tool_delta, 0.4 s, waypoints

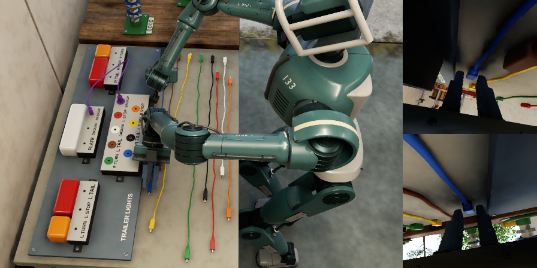R -131 1194 1107, 4 61 79, -100 0 6, 20. L -157 1192 627, -10 63 -77, 99 10 -5, 20. Base. Camera 1214, 0 83 57, 100 0 0

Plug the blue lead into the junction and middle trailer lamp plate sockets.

R502500502500500500480 L502500502500500500480
